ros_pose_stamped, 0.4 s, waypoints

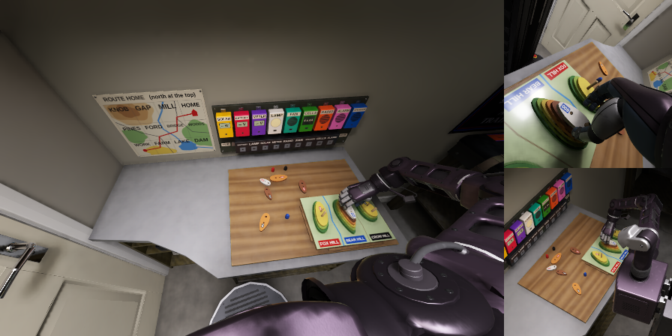R 301 -469 105, 1 0 -100, 11 99 0, 38, tips 13 13 105, 18 64 106, 4 64 105, -11 65 102, -23 66 92. Base. Head -17 50. Camera 124 -27 682, 62 -19 -77, -29 -96 0
pose: {position: {x: 0.3005, y: -0.4692, z: 0.1054}, orientation: {x: 0.053, y: 0.999, z: -0.002, w: 0.003}}
gripper: {position: 0.0383}
thumb: {thumb_x: 0.0128, thumb_y: 0.0135, thumb_z: 0.1046}
index: {index_x: 0.0176, index_y: 0.0644, index_z: 0.1055}
middle: {middle_x: 0.0036, middle_y: 0.0643, middle_z: 0.1054}
ring: {ring_x: -0.0106, ring_y: 0.0651, ring_z: 0.1018}
little: {little_x: -0.0233, little_y: 0.0658, little_z: 0.0920}
base: {forward: 0.0000, left: 0.0000, turn_left: 0.000}
head: {pan: -0.297, tilt: 0.871}

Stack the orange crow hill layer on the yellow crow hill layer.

pose: {position: {x: 0.3001, y: -0.4688, z: 0.1316}, orientation: {x: 0.055, y: 0.998, z: -0.002, w: 0.003}}
gripper: {position: 0.0381}
thumb: {thumb_x: 0.0119, thumb_y: 0.0140, thumb_z: 0.1047}
index: {index_x: 0.0176, index_y: 0.0647, index_z: 0.1055}
middle: {middle_x: 0.0037, middle_y: 0.0651, middle_z: 0.1054}
ring: {ring_x: -0.0105, ring_y: 0.0656, ring_z: 0.1017}
little: {little_x: -0.0230, little_y: 0.0661, little_z: 0.0920}
base: {forward: 0.0001, left: 0.0004, turn_left: 0.000}
head: {pan: -0.292, tilt: 0.871}
